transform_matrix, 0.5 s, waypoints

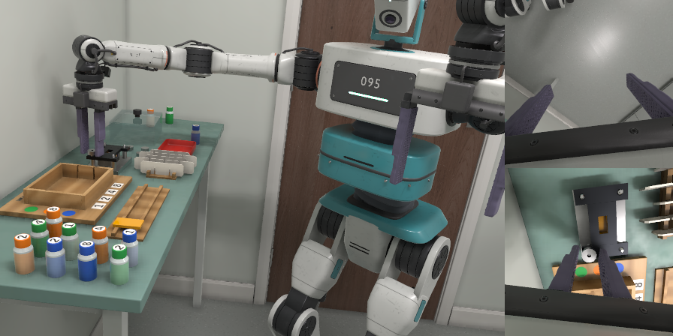R 523 -562 62, 0 0 -100, -41 91 0, 34. L 445 294 229, 0 0 -100, 0 100 0, 128. Base. Camera 1091 481 457, -71 -61 -34, -67 74 9
right matrix: -0.910 -0.414 -0.004 0.523 -0.414 0.910 0.001 -0.562 0.003 0.002 -1.000 0.062; gripper: 0.034
left matrix: -1.000 0.000 0.001 0.445 0.000 1.000 0.000 0.294 -0.001 0.000 -1.000 0.229; gripper: 0.128
base: 0.000 0.000 0.000

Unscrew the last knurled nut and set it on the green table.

right matrix: -0.799 -0.601 -0.004 0.523 -0.601 0.799 0.001 -0.561 0.003 0.003 -1.000 0.060; gripper: 0.000
